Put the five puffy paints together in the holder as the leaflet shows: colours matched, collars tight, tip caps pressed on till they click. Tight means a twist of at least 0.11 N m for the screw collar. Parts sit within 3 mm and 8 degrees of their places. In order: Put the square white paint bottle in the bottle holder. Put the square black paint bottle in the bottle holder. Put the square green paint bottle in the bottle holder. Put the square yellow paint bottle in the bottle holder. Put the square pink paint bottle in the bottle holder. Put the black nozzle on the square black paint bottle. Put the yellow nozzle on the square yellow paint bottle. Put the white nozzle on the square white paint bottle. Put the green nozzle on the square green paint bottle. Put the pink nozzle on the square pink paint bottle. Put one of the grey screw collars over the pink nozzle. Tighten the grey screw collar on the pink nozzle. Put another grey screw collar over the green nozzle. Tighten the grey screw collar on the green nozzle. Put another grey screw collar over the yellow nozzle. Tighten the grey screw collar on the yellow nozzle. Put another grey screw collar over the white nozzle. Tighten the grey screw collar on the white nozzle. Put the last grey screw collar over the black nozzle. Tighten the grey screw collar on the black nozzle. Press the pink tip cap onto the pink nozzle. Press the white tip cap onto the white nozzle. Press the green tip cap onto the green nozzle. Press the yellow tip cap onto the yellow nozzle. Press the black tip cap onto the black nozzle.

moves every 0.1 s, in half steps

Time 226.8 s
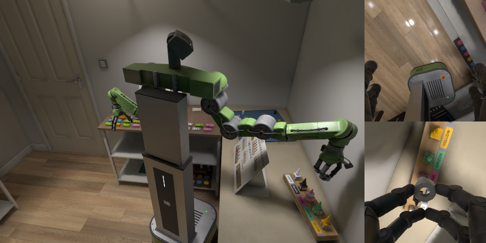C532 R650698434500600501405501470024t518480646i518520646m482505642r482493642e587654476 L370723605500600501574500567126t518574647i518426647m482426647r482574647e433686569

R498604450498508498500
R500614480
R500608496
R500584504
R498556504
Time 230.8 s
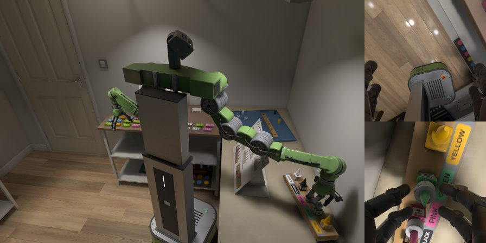C532 R649738428501600500404501472038t518473647i518527646m482526646r482474646e586676472 L370723605500600501574500567126t518574647i518426647m482426647r482574647e433687569

R504496484498500502500m500496500r500504500
R502496490t500503499i500495499m500495499r500505499
Rt500501500i500499500m500499500r500501500
Rt500504499i500495499m500495499r500506499
R498498502t500500501i500501501m500501501r500499501
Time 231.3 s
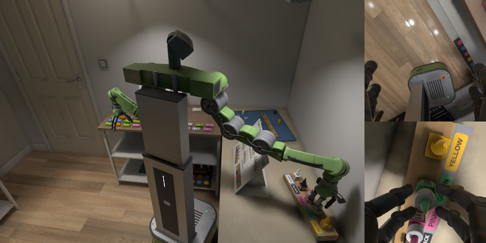C532 R650737425500600500404500472027t518478646i518521646m482521646r482479646e587674471 L370723605500600501574500567126t518574647i518426647m482426647r482574647e433687569

R498500502500494500500t500501501i500499501m500499501r500502501
R500500502500462500500t501500500i500499500m500499500r500501500
R500500500500426500500t500505499i500492498m500492498r500508498
R500500500500406500500t500505500i500495500m500495500r500505500
R498500502500408500500r500504500
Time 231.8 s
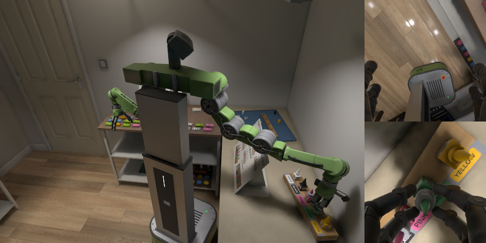C532 R650738425500600500424500435018t518482646i518516646m482516646r482485646e588672471 L370723605500600501574500567126t518574647i518426647m482426647r482574647e433687569

R498500502500440500500t500504501i500497501m500497501r500503501
R498500502500476500500t500505500i500496500m500496500r500504500
Rt500505500i500495500m500495500r500505500
Rt500506500i500495500m500495500r500505500
Rt500505500i500495500m500495500r500505500
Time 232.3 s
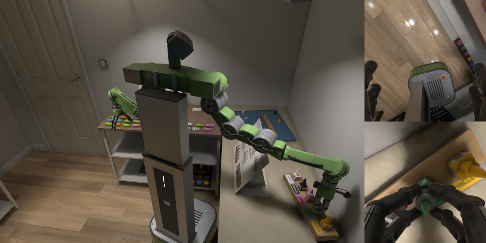C532 R650738425500600500445500417007t518489647i518512647m482512647r482489647e588671471 L370723605500600501574500567126t518574647i518426647m482426647r482574647e433687569

Rt500501500i500494500m500500499r500506500
R498500500500508500500i500494499m500501499r500507499
R498500500500548500500t500503499i500497499m500497499r500503499
R498500500500592500500t500508497i500493496m500490497r500507496
R498500502500616500500t500511495i500488494m500484494r500512494
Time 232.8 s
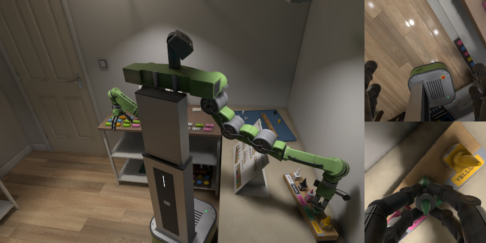C532 R650738425500600500421500439003t518491647i518510647m482511647r482491647e588672471 L370723605500600501574500567126t518574647i518426647m482426647r482574647e433687569

R498500502500620500500t500512494i500484492m500483492r500516492
R498498502500622500500t500511495m500484493
R498498500500622500500m500486494
R498498500500622500500m500485494
R498498500498622500500
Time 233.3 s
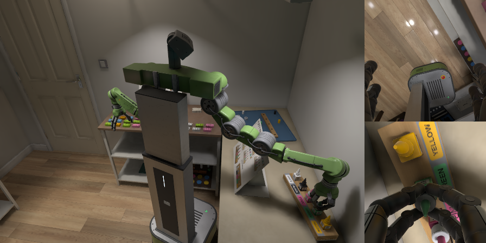C532 R650739425500600500405500530000t519493646i518508646m482509646r482492646e588676471 L370723605500600501574500567126t518574647i518426647m482426647r482574647e433687569

R498498500498622500500
R500498502500622500500
R500498500500622500500
R498498500500622500500
R498498502500620500500
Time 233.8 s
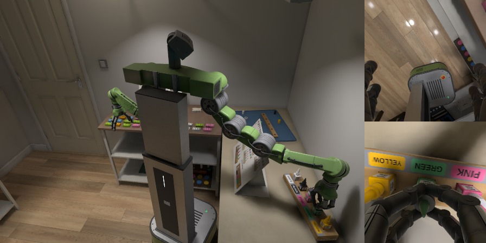C532 R650739425500600500492500600000t520496645i518507646m482508646r482492646e588678471 L370723605500600501574500567126t518574647i518426647m482426647r482574647e433687569

R498498502500622500500
R498498500500622500500
R498500500500622500500
R498500502500622500500
R498498502500622500500
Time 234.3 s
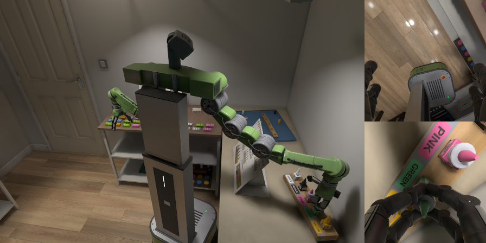C532 R650739425500600500584500554000t520496645i518506645m482508646r482492646e588680471 L370723605500600501574500567126t518574647i518426647m482426647r482574647e433687569

R498498502500622500500
R498498502500620500500
R498498502500620498500
R498498502500622498500
R498498500502622500500
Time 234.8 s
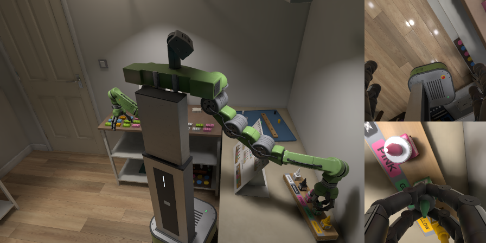C532 R650739425500600500588500452000t520496645i518506645m482508646r482492646e587681471 L370723605500600501574500567126t518574647i518426647m482426647r482574647e433687569

R498498500502614500500m500486494
R498498502500574500500t499502498i500493496m500492495r500509495
R498498502500530500500t499492501i500504500m500503499r500497499
Rt499486501i500512501m500511500r500490500
Rt499486501i500514501m500512501r500489500
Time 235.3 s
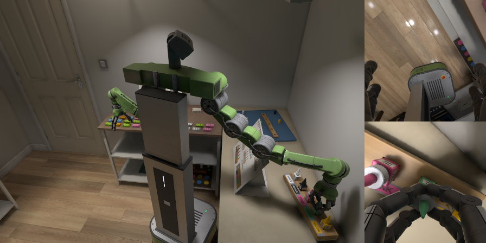C532 R650739425500600500550500413000t519492645i518508645m482509645r482490646e588681471 L370723605500600501574500567126t518574647i518426647m482426647r482574647e433687569

R498496502t499487501i500513501r500490500
Rt499491502i500505501m500504501r500491501
Rt500498500r500497500
R498500502500492500500i500501500m500502500r500499500
R498500500500452500500t500501500
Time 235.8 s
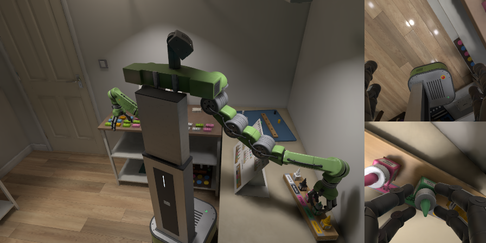C532 R650739426500600500552500414027t519478646i518520647m482520647r482478646e588681471 L370723605500600501574500567126t518574647i518426647m482426647r482574647e433687569

R498498500500408498500
R498498500500384498500
R498498502498380500500
R500498502498378500500
R500498502500378500500
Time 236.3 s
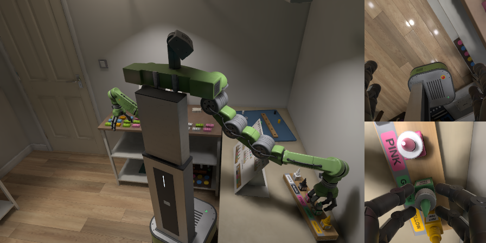C532 R650739425500600500600500492028t519478647i518521646m482522646r482478646e587681471 L370723605500600501574500567126t518574647i518426647m482426647r482574647e433687569

R498498500500378500500
R498498500500378500500
R498498502500378500500
R498498502498378500500
R498498502498378500500
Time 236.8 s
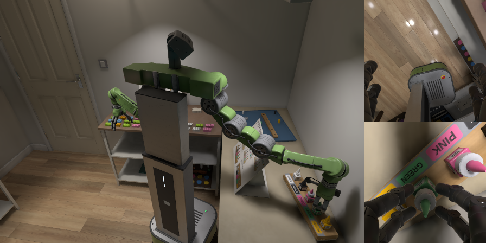C532 R650739425500600500554500584028t519478647i518521646m482522646r482478646e587679471 L370723605500600501574500567126t518574647i518426647m482426647r482574647e433687569

R498498502500378500500
R500496500500380500500
R498498500498380500500
R498498502498378500500
R498498502500378500500t500503500i500498500m500498500r500502500
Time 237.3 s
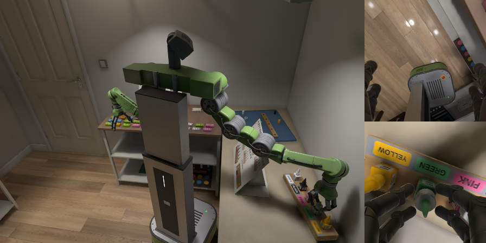C532 R650739425500600500452500588028t519478647i518521646m482522646r482478646e587678471 L370723605500600501574500567126t518574647i518426647m482426647r482574647e433687569

R498498500500378500500t500503499i500497499m500497499r500503499
R498498500500378500500t500507498i500491498m500491498r500509498
R498498502498378500500t500501500i500499500m500499500r500501500
R500498502498378500500t500503499i500496499m500496499r500504499
R498498502500380500500t500500501i500501501m500501501r500499501
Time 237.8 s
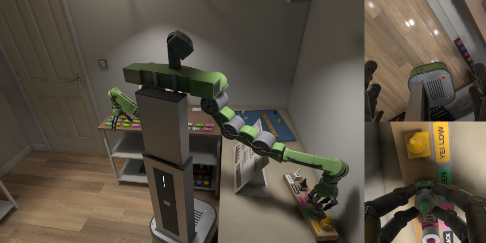C532 R650739426500600500400500499018t519483646i518517646m482517646r482483646e587675471 L370723605500600501574500567126t518574647i518426647m482426647r482574647e433687569

R500496500500386500500t500503501i500497501m500497501r500503501
R498500500500426500500t500503501
R498502502500470500500t500504501i500496501m500496501r500504501
Rt500505500i500495500m500495500r500505500
Rt500506500i500495500m500495500r500505500
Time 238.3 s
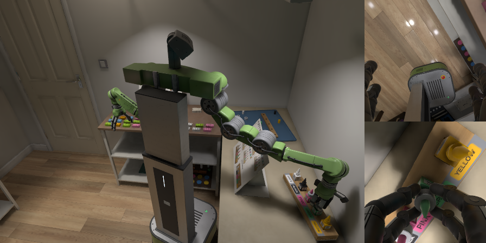C532 R650739426500600500415500447010t519488647i518513647m482513647r482487647e588673471 L370723605500600501574500567126t518574647i518426647m482426647r482574647e433687569

Rt500506500i500494500m500494500r500506500
Rt500501500i500494500m500499500r500506500
R498498500500508500500t500500499i500493499r500506499
R498500500500548500500t500505498i500495498m500495498r500504498
R498500500500592500500t500510496i500491495m500488495r500509495
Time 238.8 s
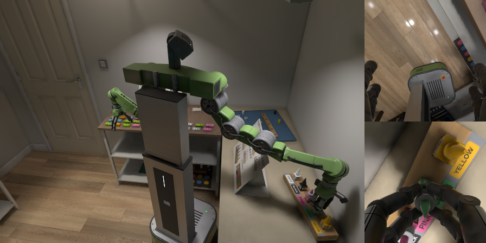C532 R650739425500600500409500458004t519489647i518509648m482511647r482491648e588674471 L370723605500600501574500567126t518574647i518426647m482426647r482574647e433687569

R498500502500616500500t500514495i500486493m500483493r500514493
R498498502500622498500t500513494i500484492m500483492r500516492
R498498502500624498500
R498498502500622500500
R500498500500622500500t499508496
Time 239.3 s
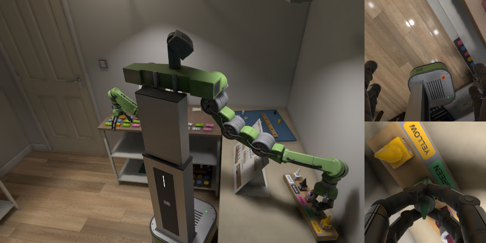C532 R650739426500600500419500559000t520496645i518507646m482508646r482492646e587677471 L370723605500600501574500567126t518574647i518426647m482426647r482574647e433687569

R500498500500622500500
R498498500500622500500
R498498500500622500500
R498498500500622500500
R498498502500622500500
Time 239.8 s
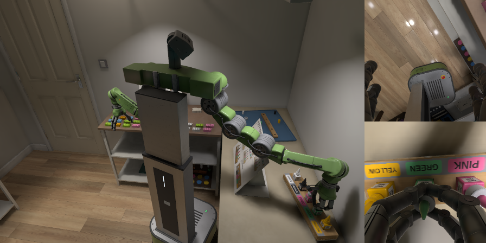C532 R650740425500600500514500599000t520496645i518506646m482508646r482492646e587679471 L370723605500600501574500567126t518574647i518426647m482426647r482574647e433687569

R498498502500622500500
R498498500500622500500
R498498500500622500500
R498498500500622500500
R498498502500622498500
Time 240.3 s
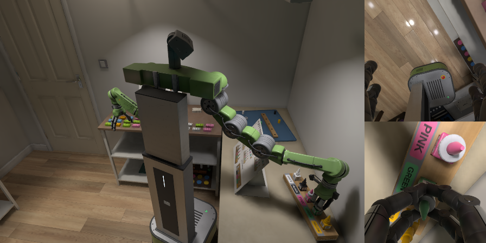C532 R650740425500600500594500534000t520497645i518506646m482508646r482492646e588680471 L370723605500600501574500567126t518574647i518426647m482426647r482574647e433687569

R498498502500622498500
R498498502502622500500
R498498502502622500500
R498498502500622500500
R498498502500616500500m500486494
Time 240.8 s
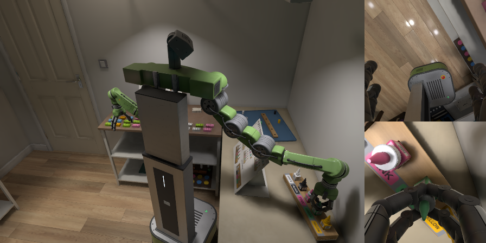C532 R650740425500600500575500433000t520497645i518506646m482508646r482492646e588681471 L370723605500600501574500567126t518574647i518426647m482426647r482574647e433687569

R498496502500576498500t499501498i500493496m500492496r500508496
Rt499492501i500504500m500503499r500497499
Rt499485502i500512501m500511501r500490501
R500498500500500500500t499485502i500514502m500512501r500489501
R500498500t498486501i500513501m500511501r500490500
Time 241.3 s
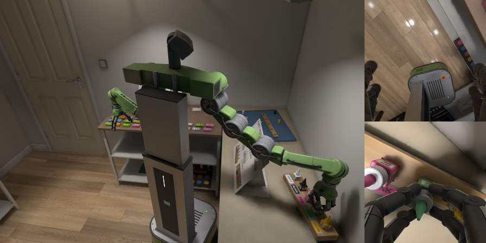C532 R650740425500600500548500412015t519484646i518515646m482515646r482485646e587681471 L370723605500600501574500567126t518574647i518426647m482426647r482574647e433687569

Ri500505500m500505500r500493500
Rt500499500m500501500r500498500
R498498502500492500500t501500500i500501500m500501500r500499500
R498498502500450500500
R498498502500406500500
